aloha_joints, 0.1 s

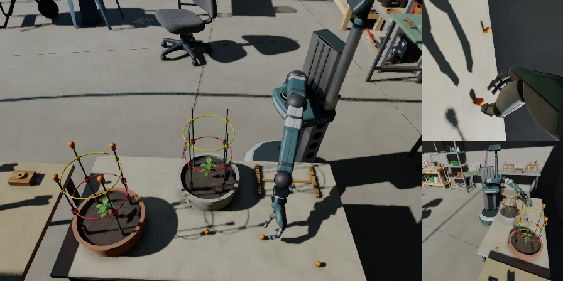R joints -58 69 55 8 -46, 488 666 698, 53 3 -85, -6 100 0, 34, tips 15 22 125, 24 71 126, 7 71 125. Torso joints 485. Base. Camera 940 1200 1911, -22 -67 -71, -96 29 2
[-1.017, 1.210, 0.964, 0.144, -0.806, 0.35, 0.015, 0.022, 0.125, 0.024, 0.071, 0.126, 0.007, 0.071, 0.125, 0.485, 0.000, 0.000, 0.000]

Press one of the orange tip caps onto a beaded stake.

[-1.014, 1.229, 0.941, 0.148, -0.805, 0.36, 0.015, 0.022, 0.125, 0.024, 0.071, 0.126, 0.007, 0.072, 0.126, 0.485, 0.000, 0.000, 0.000]
